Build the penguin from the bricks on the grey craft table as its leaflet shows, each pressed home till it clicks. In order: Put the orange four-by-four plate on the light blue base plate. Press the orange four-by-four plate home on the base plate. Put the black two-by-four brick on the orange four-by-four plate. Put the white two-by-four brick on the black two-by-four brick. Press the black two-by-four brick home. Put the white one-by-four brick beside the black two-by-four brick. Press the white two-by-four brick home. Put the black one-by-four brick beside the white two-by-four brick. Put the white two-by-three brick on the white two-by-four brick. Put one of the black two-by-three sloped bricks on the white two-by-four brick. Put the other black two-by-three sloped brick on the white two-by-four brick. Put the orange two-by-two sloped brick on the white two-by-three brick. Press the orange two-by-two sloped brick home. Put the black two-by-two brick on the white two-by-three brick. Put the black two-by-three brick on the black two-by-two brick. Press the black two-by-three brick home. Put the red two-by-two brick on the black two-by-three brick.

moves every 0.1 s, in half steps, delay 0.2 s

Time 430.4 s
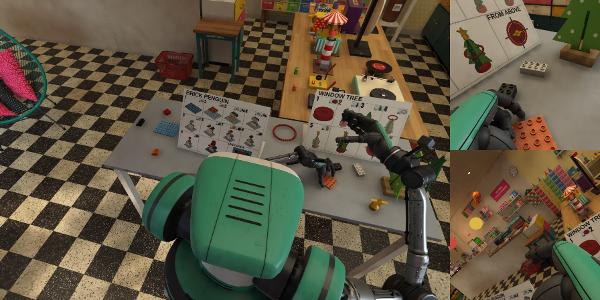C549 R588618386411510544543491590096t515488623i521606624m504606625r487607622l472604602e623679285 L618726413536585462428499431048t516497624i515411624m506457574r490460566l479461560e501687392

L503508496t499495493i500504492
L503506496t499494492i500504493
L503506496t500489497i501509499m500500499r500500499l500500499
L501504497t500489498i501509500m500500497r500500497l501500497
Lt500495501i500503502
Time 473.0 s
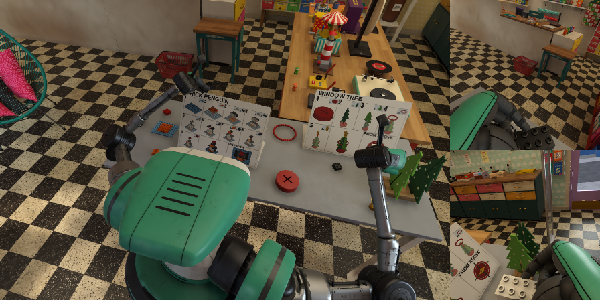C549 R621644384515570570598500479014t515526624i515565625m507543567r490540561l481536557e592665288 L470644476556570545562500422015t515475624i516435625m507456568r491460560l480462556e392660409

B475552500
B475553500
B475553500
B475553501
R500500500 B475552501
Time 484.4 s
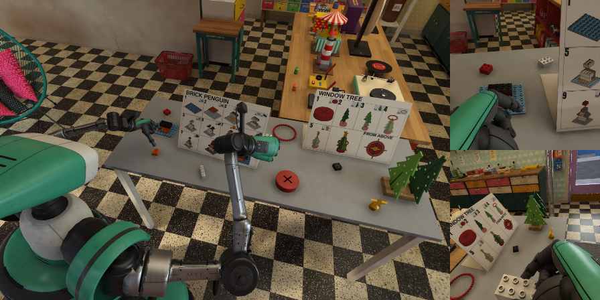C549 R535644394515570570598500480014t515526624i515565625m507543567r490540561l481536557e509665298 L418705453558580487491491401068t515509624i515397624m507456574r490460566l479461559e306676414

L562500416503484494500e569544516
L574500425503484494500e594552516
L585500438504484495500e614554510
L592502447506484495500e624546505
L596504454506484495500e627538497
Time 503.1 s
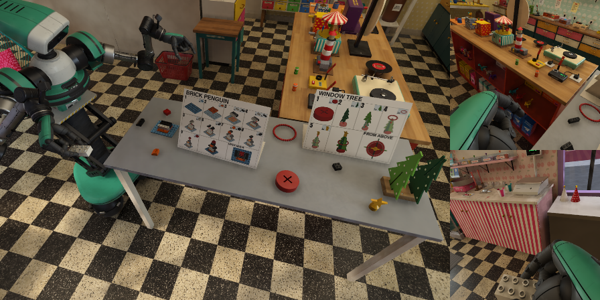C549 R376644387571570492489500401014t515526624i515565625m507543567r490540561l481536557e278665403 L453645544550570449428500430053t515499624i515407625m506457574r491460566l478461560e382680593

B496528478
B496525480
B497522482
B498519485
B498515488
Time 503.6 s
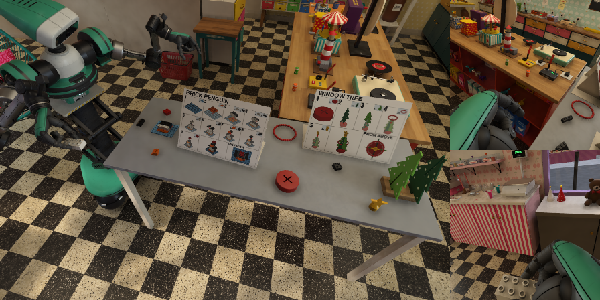C549 R369644392571570487482500402014t515526624i515565625m507543567r490540561l481536557e272665417 L457645544546570445423500436053t515499624i515407625m506457574r491460566l478461560e392680598

B498512490
B499509493
B499506495
hold
B499503498
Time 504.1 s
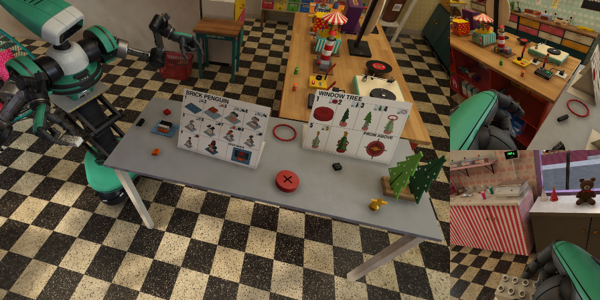C549 R366644396570569484478500402014t515526624i515565625m507543567r490540561l481536557e271665423 L460644544544570444421500439053t515499624i515407625m506457574r491460566l478461560e396680600

B499506495
B498511491
B497516487
B496521483
B495526479
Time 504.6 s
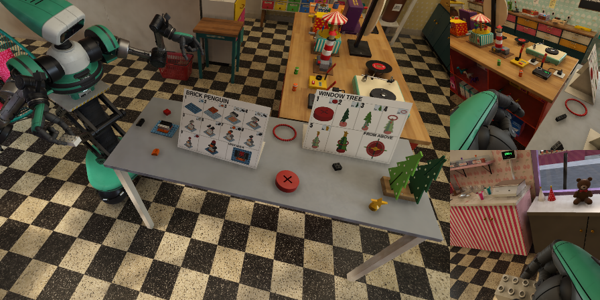C549 R364645397570570483476500403014t515526624i515565625m507543567r490540561l481536557e269665427 L461644543542570443419500441053t515499624i515407625m506457574r491460566l478461560e399680601

B495531475
B494535471
B493539468
B493543465
B493547461
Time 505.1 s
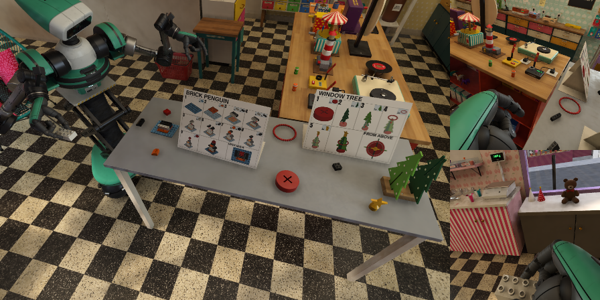C549 R356645406568570476467500406014t515526624i515565625m507543567r490540561l481536557e264665445 L467645542537570439414500449053t515499624i515407625m506457574r491460566l478461560e410680606

B492550459
B491553457
B491556454
B491558452
B490560451
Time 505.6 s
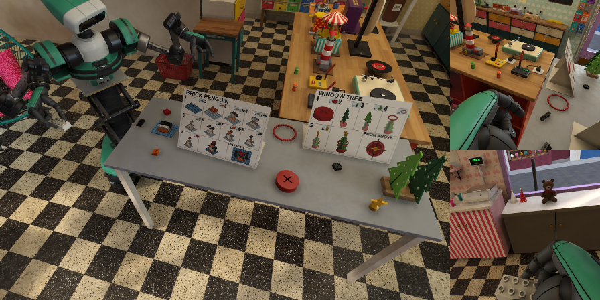C549 R346644420564569467454500411014t515526624i515565625m507543567r490540561l481536557e260665474 L474644539528570434408500461053t515499624i515407625m506457574r491460566l478461560e428680611

B490561450
B490563448
B491564448
B490564448
B490563448
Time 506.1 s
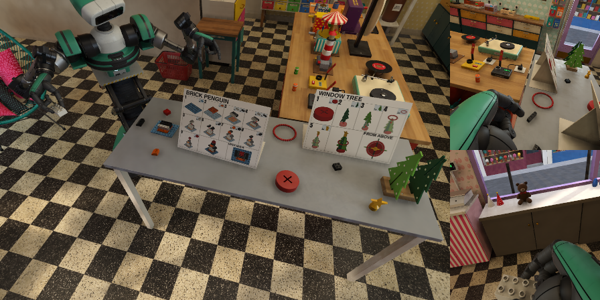C549 R335644440557569456439500421014t515526624i515565625m507543567r490540561l481536557e261665509 L483644534516570430402500478053t515499624i515407625m506457574r491460566l478461560e451680613

B490563448
B491562449
B491561451
B491559452
B491557453
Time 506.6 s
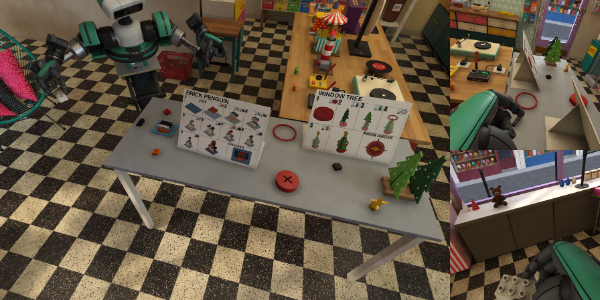C549 R328644463548569446425500434014t515526624i515565625m507543567r490540561l481536557e268665544 L491644528502570429400500497053t515499624i515407625m506457574r491460566l478461560e475680610

B491554456
L497498499499500498500 B491551458
B492548460
B492545463
B493541467
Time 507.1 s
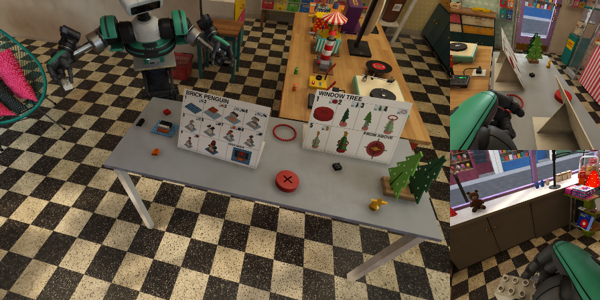C549 R326644483538569439415500447014t515526624i515565625m507543567r490540561l481536557e279665572 L497644520491570429401501513053t515499624i515407625m506457574r491460566l478461560e494680605

B494537470
B494533473
B495528477
B496523481
B497518485
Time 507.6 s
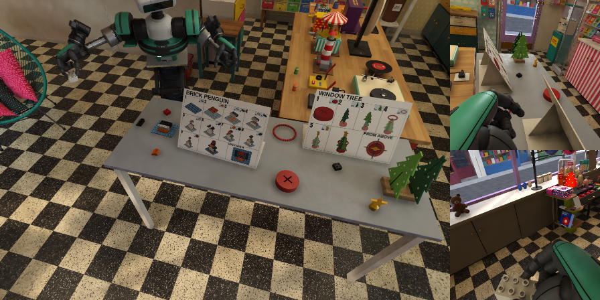C549 R327644497531570435410500457014t515526624i515565625m507543567r490540561l481536557e289665590 L501645515483570431403501524053t515499624i515407625m506457574r491460566l478461560e506680600

B497514489
B498509493
hold
hold
hold
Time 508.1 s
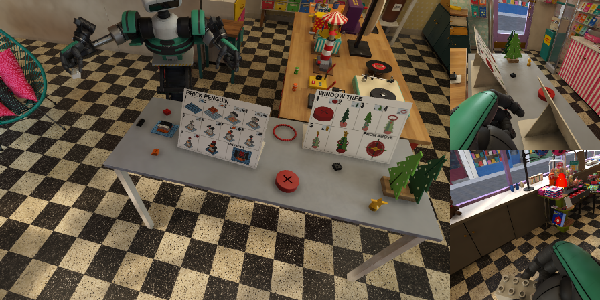C549 R327644503528570434408500461014t515526624i515565625m507543567r490540561l481536557e293665596 L502644513480570431404501529053t515499624i515407625m506457574r491460566l478461560e510680598

hold
hold
hold
hold
hold
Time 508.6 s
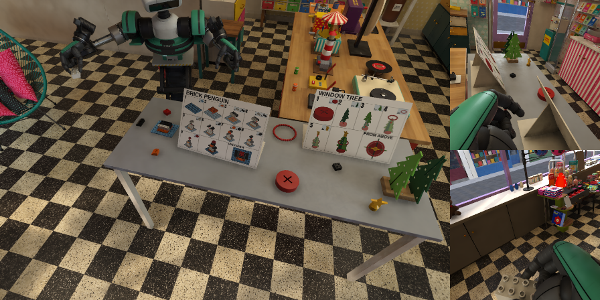C549 R327644502528570434408500461014t515526624i515565625m507543567r490540561l481536557e293665596 L502644513480570431404501529053t515499624i515407625m506457574r491460566l478461560e510680598

R515512499500498500500
R535524498500494500500
R556538495500488500500
R571548492500484500500
R581556491503480501500
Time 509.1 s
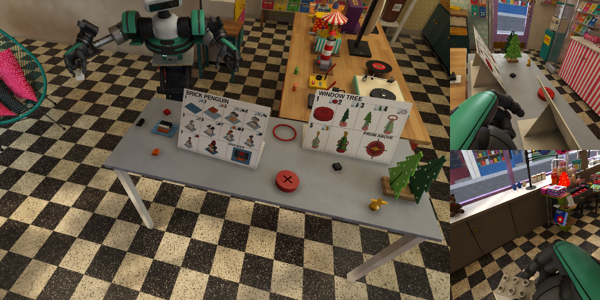C549 R333649502531570435410500457014t515526624i515565625m507543567r490540561l481536557e294667595 L502644513480570431404501529053t515499624i515407625m506457574r491460566l478461560e510680598

R586562491503476501500
R588562492500472500500
R588562492500470500500
R588560492501470502500
R587562490503468501500
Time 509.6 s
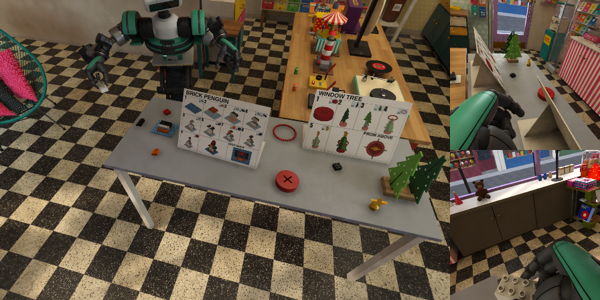C549 R356665500544570444422500438014t515526624i515565625m507543567r490540561l481536557e299673592 L502644513480570431404501529053t515499624i515407625m506457574r491460566l478461560e510680598

R587562490502468499500
R587564490500468500500
R587562490500468500500e534534487
R587562490501468502500
R587564490501470502500
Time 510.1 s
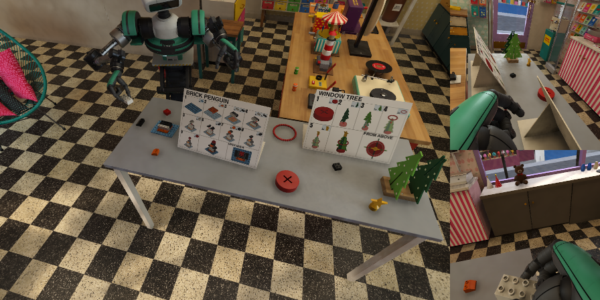C549 R380681497557572460442500418014t515526624i515565625m507543567r490540561l481536557e306681588 L502644513480570431404501529053t515499624i515407625m506457574r491460566l478461560e510680598

R586564491500472500500
R586566491500476500500
R581568491500478500500
R571568492500482500500
R554564495498488501500
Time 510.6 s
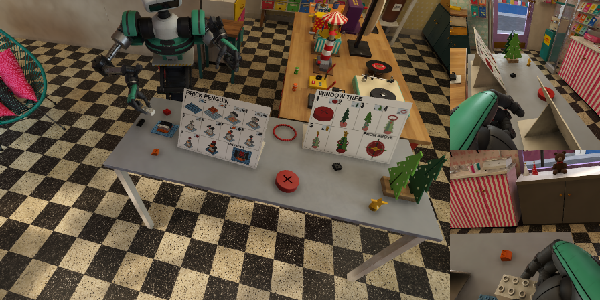C549 R403698495564572475464500407014t515526624i515565625m507543567r490540561l481536557e317687584 L502644513480570431404501529053t515499624i515407625m506457574r491460566l478461560e510680598

R532552497498494501500
R513540500
R503522501
hold
hold
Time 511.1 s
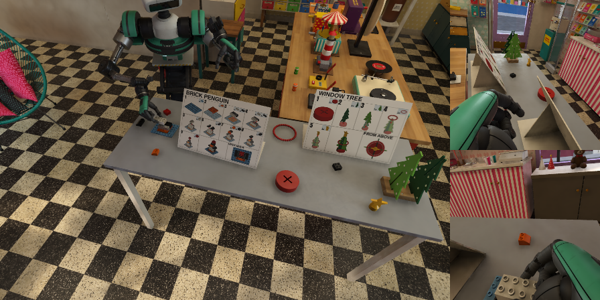C549 R411711495565573479469500405014t515526624i515565625m507543567r490540561l481536557e323692584 L502644513480570431404501529053t515499624i515407625m506457574r491460566l478461560e510680598

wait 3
R500498500
hold
R500498500
hold
hold
R511504499
R521508498499502498500
R522512500
R515512499499502498500
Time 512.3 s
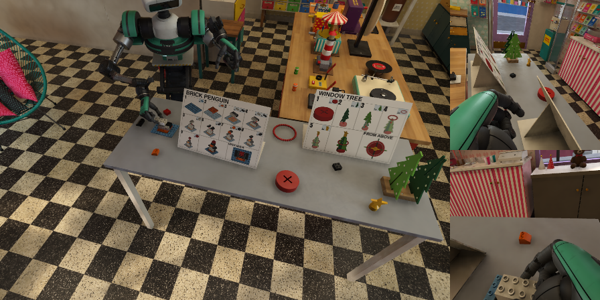C549 R413712494566572478469500405014t515526624i515565625m507543567r490540561l481536557e324692583 L502644513480570431404501529053t515499624i515407625m506457574r491460566l478461560e510680598

hold
R503502501
hold
hold
hold
R498500501
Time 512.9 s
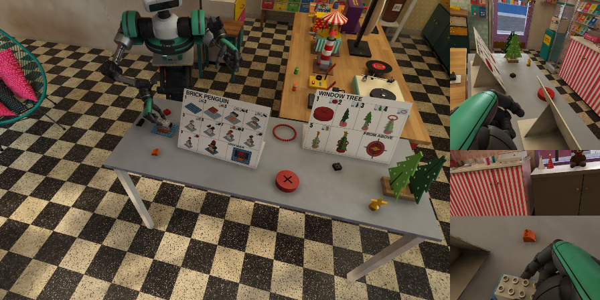C549 R415713494566572477468500405014t515526624i515565625m507543567r490540561l481536557e326693583 L502644513480570431404501529053t515499624i515407625m506457574r491460566l478461560e510680598

R498502501502500499500
R498504501
R500504500
R500504500
R500504500
R500506500
R499508503
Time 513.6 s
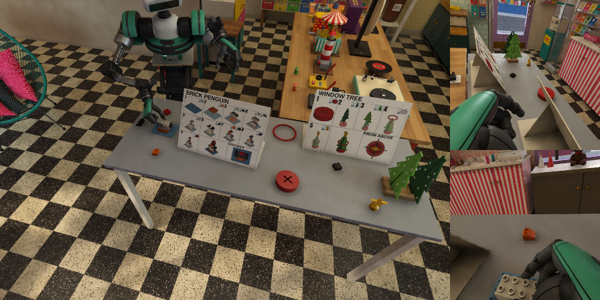C549 R415714494566572478468500405014t515526624i515565625m507543567r490540561l481536557e326693583 L502644513480570431404501529053t515499624i515407625m506457574r491460566l478461560e510680598

hold
R500506500
R500506500
hold
Rt502525492i504476491l500500501
R500504500t500509498i501492498l500500501
Rt500499500i500501500l501500500
R498502501t500499500i500501500l501500500
Rt500498500i500501500
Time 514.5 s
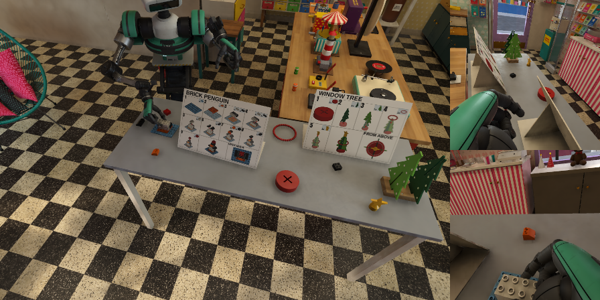C549 R415715494566571478468500405015t515525624i515566625m507543567r490540561l480536557e326694583 L502644513480570431404501529053t515499624i515407625m506457574r491460566l478461560e510680598

R501500502t500498500i500501500
R501498502t500495500i500505500m500500501r500500501l500501500
R501496502t500492500i500511500m500500502r500500502
R501494502t500494500i500508500m500500505r500501503l499501500
R501488502t500497500m500500505r500501503l500501501
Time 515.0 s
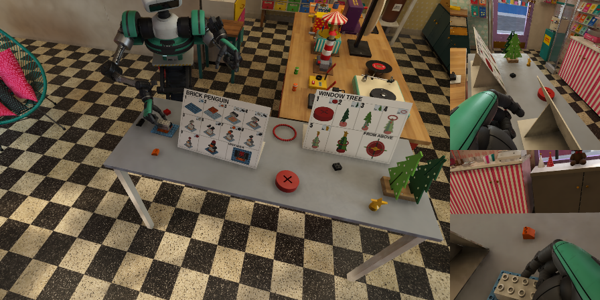C549 R415715494566572478468500405025t515519624i515573625m507543568r490540562l480537557e326694583 L502644513480570431404501529053t515499624i515407625m506457574r491460566l478461560e510680598

R500482500r500500502l500501501
R500476500t500501500m500500502r499500502
R500474500502500499500t500501500l500501501
R501476502506500503500
R503482505511500508500r500499501
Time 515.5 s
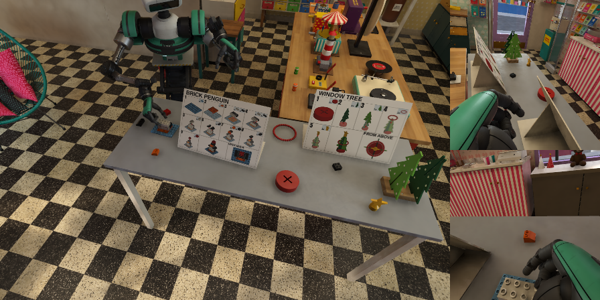C549 R415710495566572478468501405029t515516624i515577625m507543574r490541565l479538558e326692582 L502644513480570431404501529053t515499624i515407625m506457574r491460566l478461560e510680598

R507488514517498511500l500501501
R511492521521498514500
R512496523521498514500
R510500519519498515500
R507504514515498512500
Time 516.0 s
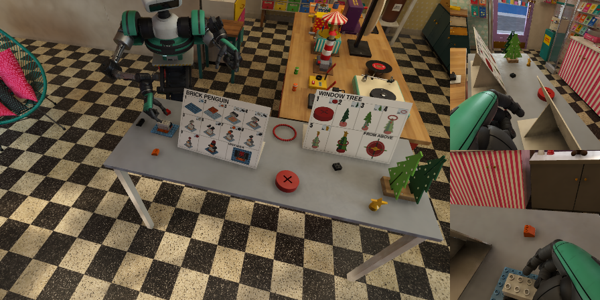C549 R417708499559580490468512406029t515516624i515577625m507543574r490540566l479539560e329687578 L502644513480570431404501529053t515499624i515407625m506457574r491460566l478461560e510680598

R504508507511500508500
R502514504506500503500
R501518502
R498522501
R498530501e504516507
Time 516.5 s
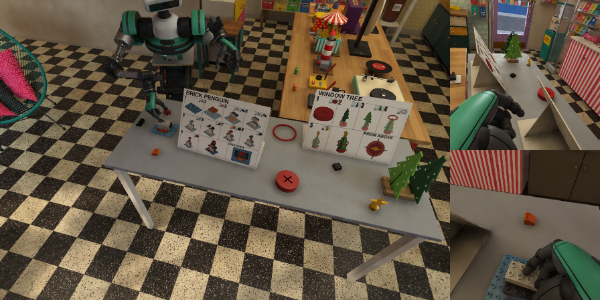C549 R418710501554584497468517407028t515516624i515577625m507543574r490540566l479539560e332685576 L502644513480570431404501529053t515499624i515407625m506457574r491460566l478461560e510680598

R501538502
R502542504
R502538504505500502500i498504501
R502536504i497505501
R502520504
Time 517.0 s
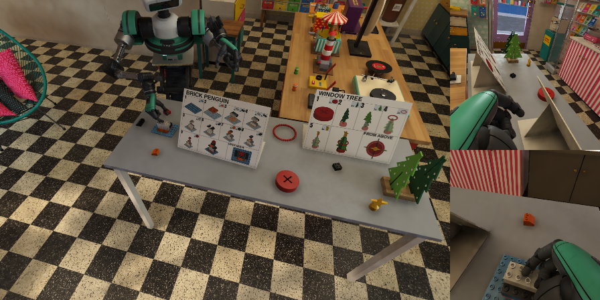C549 R418711500554584494468514406027t515516624i517574624m507543574r490540566l479539560e332687577 L502644513480570431404501529053t515499624i515407625m506457574r491460566l478461560e510680598

R502500504i496506502
R503482501i496506501
R500466500i496505501
R499468498
Ri501498500
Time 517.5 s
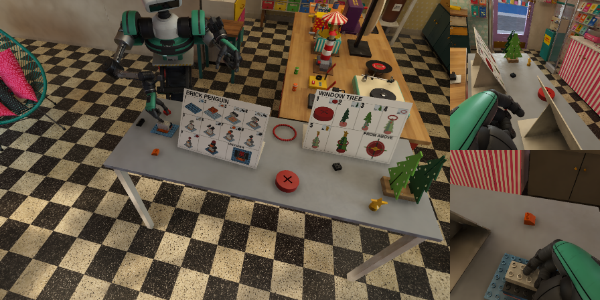C549 R418708501554584497468517407030t515516624i513580626m507543574r490540566l479539560e333685576 L502645513480570431404501529053t515499624i515407625m506457574r491460566l478461560e510681598

Ri502496499
R500500500
hold
hold
R483488502499504498500 L513514502500504500500t500505500i500495500
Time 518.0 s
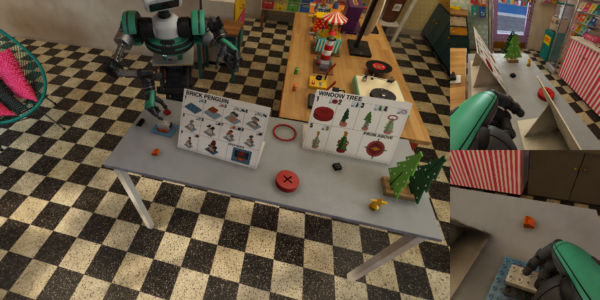C549 R418706501554584498468518407029t515516624i515577625m507543574r490540566l479539560e333684575 L502644513480570431404501529053t515499624i515407625m506457574r491460566l478461560e510680598

R462476502496510497500 L528532501502506499500t500510500i500491500
R443460503496516497500 L544552502504510498500i500492499
R429450503494520497500 L556564503504514498500
R418442502493522495500e448492518 L565574504504516498500
R411440503493524495500e448492521 L570580504504516498500
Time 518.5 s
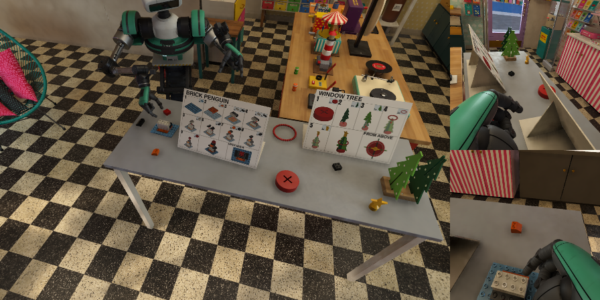C549 R407699501555583489459516410029t515516624i515577625m507543574r490540566l479539560e325683577 L510654513476571434407501536067t515509624i515398625m506457574r491460566l478461560e514686606

R410438504494524497500e448486521 L572582503504516498500
R409438503492524497500e450482521 L573582502504516498500
R411438502492524497500 L573582502504516498500
R411438502492524497500 L572582503504516498500
R410438504492526497500 L572584503504516498500
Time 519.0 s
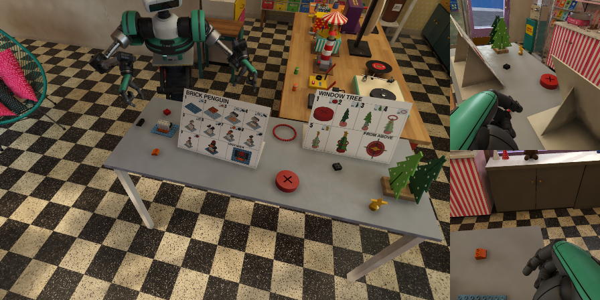C549 R384683501554579471441511420029t515516624i515577625m507543574r490540566l479539560e312679583 L528675513467574441413501550068t515509624i515397624m506457574r491460566l478461560e518694622

R410436504492526497500 L571584501505516497500
R411436502490526498500 L571582501505516497500
R411438502491524500500 L569580502503516496500
R411438503491524500500 L563574503501514497500
R411438503491526500500 L556564503503512496500
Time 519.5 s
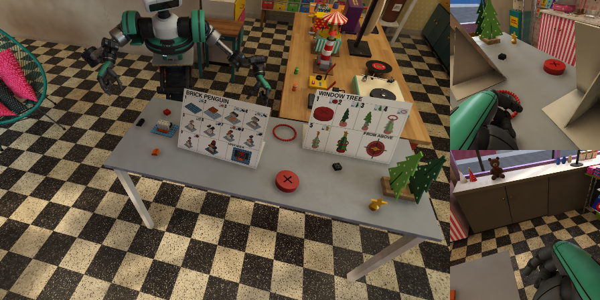C549 R360666501546575453424506435029t515516624i515577625m507543574r490540566l479539560e301673589 L546697514460577450422500563068t515509624i515397624m506457574r491460566l478461560e519696627

R411438502491526500500 L541548501503508496500
R411440502491524500500e482480514 L530534500501506497500
R420444501491522500500 L514518502
R431452502494520501500
R447462503495516503500
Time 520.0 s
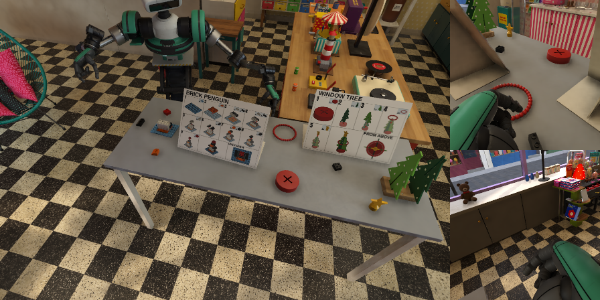C549 R337650501535571438412502453029t515516624i515577625m507543574r490540566l479539560e295667594 L556709515458578454427501569068t515509624i515397624m506457574r491460566l478461560e519695625

R464474501496512502500
R482486500
hold
hold
hold
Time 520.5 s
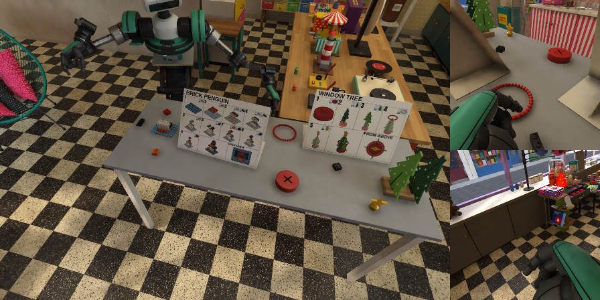C549 R328644502528569434408500461029t515516624i515577625m507543574r490540566l479539560e294664595 L556709515458578454427501569068t515509624i515397624m506457574r491460566l478461560e519695625

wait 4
L497514495t500493501i500508501
L493528490
L489542488i500507500
L486550487t500497500i500505500
L488548486t500497499
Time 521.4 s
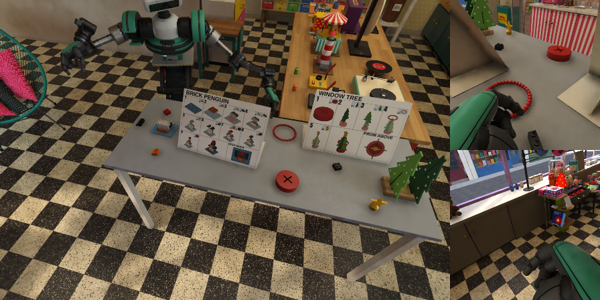C549 R328644502528569434408500461029t515516624i515577625m507543574r490540566l479539560e294664595 L555714513458578454427501569057t515503625i515406625m506457574r491460566l478461560e517697625

L492538489
L494526492501498502500t500499500
L495518496t500498500
L496508497
hold
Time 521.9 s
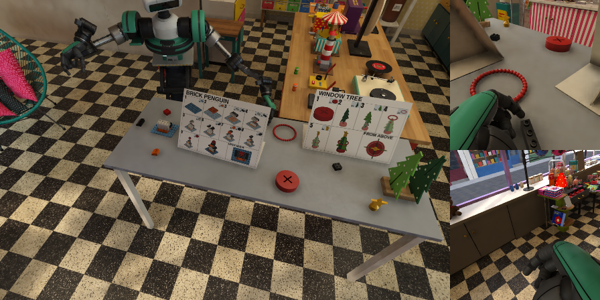C549 R328644502528569434408500461029t515516624i515577625m507543574r490540566l479539560e294664595 L553723510457578454427500568052t515499624i515409625m506457574r491460566l478461560e514699623

hold
hold
hold
L501500502
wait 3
Lt500494500i500505500
hold
Lt500495500i500505500
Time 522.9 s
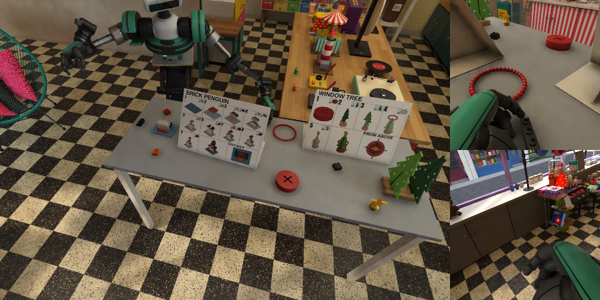C549 R328644502528569434408500461029t515516624i515577625m507543574r490540566l479539560e294664595 L553723510458578454427500568048t515497624i515410625m506457574r491460566l478461560e514699623

Lt500495500i500505500
Lt500495500i500505500
Lt500499500i500501500
Lt500488499i501513499m500500499r500500498l500500498
Lt501474497i502526497m500500497r500500497l501500497
Lt502465493i503535493
Lm500500497r500500497l501499497
Lt503463492i504535492m500500497r500500497
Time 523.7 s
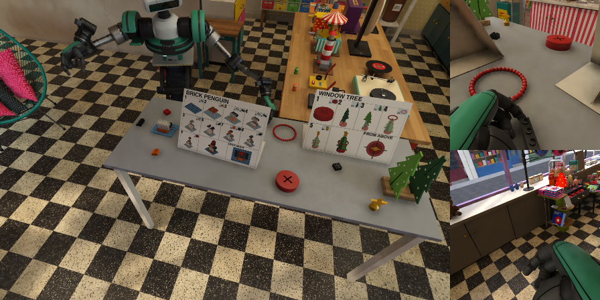C549 R328644502528569434408500461029t515516624i515577625m507543574r490540566l479539560e294664595 L553723510458578454427500568038t515490624i515418625m506456572r491460564l479461557e514699623

Lm500500497l501500498
Lm500500497r499500497l500500498
hold
Lm500500497r500500497l500500498
Ll501502500
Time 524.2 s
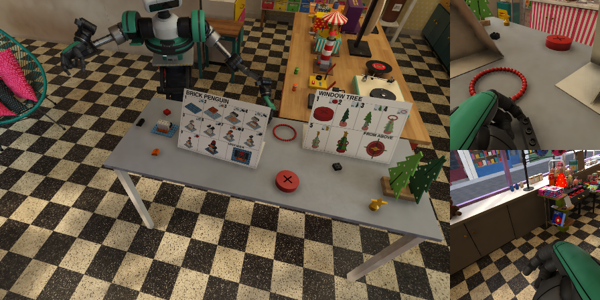C549 R328644502528569434408500461029t515516624i515577625m507543574r490540566l479539560e294664595 L553723510457578454427500568038t515489625i515417625m506456566r490460558l479460553e514699623

hold
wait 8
L500480500
L498458501
L493434504499498498500
L480420508
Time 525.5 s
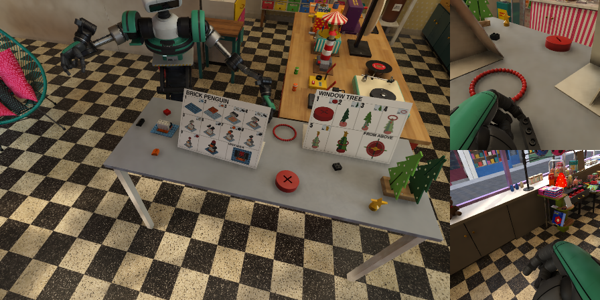C549 R328644501528569434408500461029t515516624i515577625m507543574r490540566l479539560e294664595 L553719510457578454427500568038t515489625i515417625m506456565r491460558l479462554e515698623

L456420514500496500500
L432430522501494502500
L414448529500492500500
L404466532500492500500
L399482535501492502500
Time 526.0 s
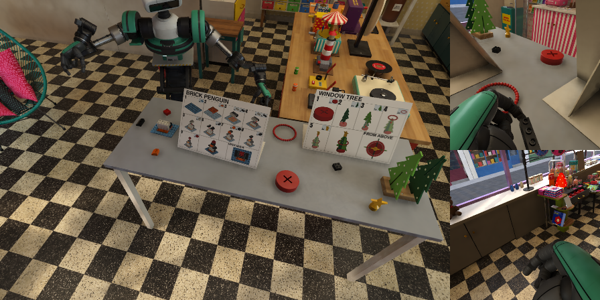C549 R328644502528569434408500461029t515516624i515577625m507543574r490540566l479539560e294664595 L539702515461578452423501564037t515489625i515417625m506456565r491460558l479462554e516699629

L396492534501492502500
L396498534500492500500
L393500533500492500500e478524523
L392502531501492502500
L393502529501492502500
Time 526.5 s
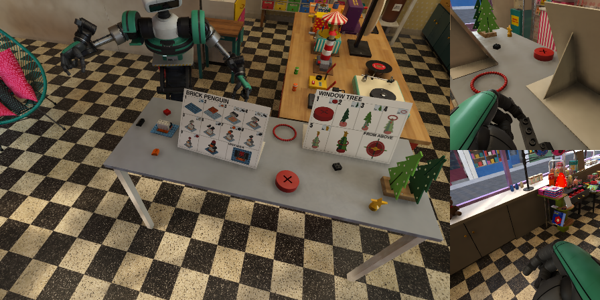C549 R328644502528569434408500461029t515516624i515577625m507543574r490540566l479539560e294664595 L513699523465578448418502557037t515489625i515417625m506456565r491460558l479462554e511707637

L391502521501490502500
L391502512500490500500
R500500500 L390500501500490500500
L389500495501490502500e464512444
L391500485501490502500
